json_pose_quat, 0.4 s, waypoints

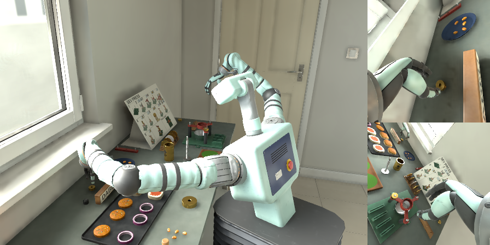R 547 -343 1089, -1 0 -100, 70 71 0, 40, tips 13 13 105, 18 65 105, 3 66 105. L 632 413 852, 0 0 -100, -94 34 0, 39, tips 13 -14 104, 18 -65 105, 4 -65 105. Base. Camera -367 996 1531, 60 -71 -36, -76 -65 1
{"right": {"position": [0.547, -0.343, 1.089], "rotation": [0.002, -0.381, -0.925, 0.002], "gripper": 0.040, "thumb": [0.013, 0.013, 0.105], "index": [0.018, 0.065, 0.105], "middle": [0.003, 0.066, 0.105]}, "left": {"position": [0.632, 0.413, 0.852], "rotation": [0.001, 0.576, -0.818, 0.001], "gripper": 0.039, "thumb": [0.013, -0.014, 0.104], "index": [0.018, -0.065, 0.105], "middle": [0.004, -0.065, 0.105]}, "base": [0.000, 0.000, 0.000]}

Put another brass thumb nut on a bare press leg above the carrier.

{"right": {"position": [0.547, -0.342, 1.089]}, "left": {"position": [0.632, 0.412, 0.812], "thumb": [0.013, -0.013, 0.104], "middle": [0.003, -0.065, 0.105]}}
